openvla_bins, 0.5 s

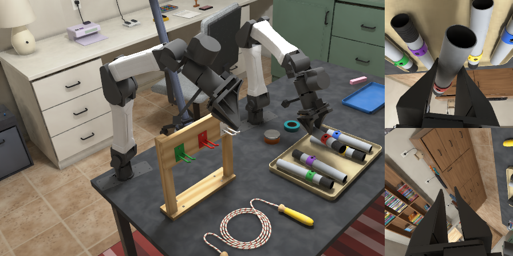R 105 -8 941, 74 65 -15, -13 36 92, 18. L 431 8 1361, 38 92 13, 88 -40 25, 31. Camera 877, -8 -84 -54

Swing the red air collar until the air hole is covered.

190 55 185 83 101 66 60 119 81 123 144 208 134 71
